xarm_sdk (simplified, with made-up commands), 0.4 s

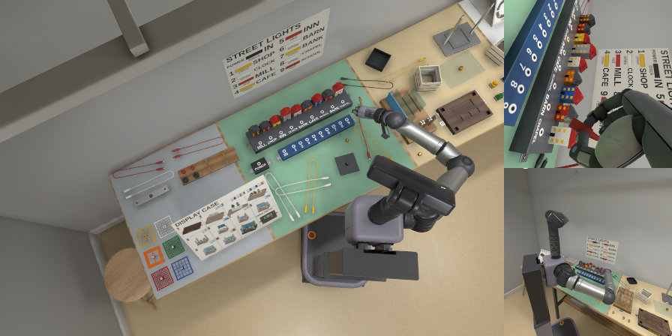R 564 -7 154, 62 11 -78, 4 98 18, 0, tips 15 29 90, 16 47 91, 5 38 53, -8 37 47. Base. Camera -140 289 1687, 26 10 -96, 6 -99 -9
arm.set_servo_cartesian([563.8, -7.2, 154.1, 167.3, 36.9, 169.9])
arm.set_gripper_position(5)
arm.move_thumb(15.3, 29.4, 89.6)
arm.move_index(15.8, 46.5, 91.2)
arm.move_middle(5.3, 38.4, 52.7)
arm.move_ring(-8.4, 36.8, 47.0)
base.move(0.0, 0.0, 0.0)

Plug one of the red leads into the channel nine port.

arm.set_servo_cartesian([578.9, 21.1, 90.7, 160.7, 49.4, 154.1])
arm.set_gripper_position(0)
arm.move_thumb(17.2, 48.2, 77.5)
arm.move_index(19.7, 27.7, 77.3)
arm.move_middle(5.3, 38.4, 52.8)
arm.move_ring(-8.3, 36.8, 47.0)
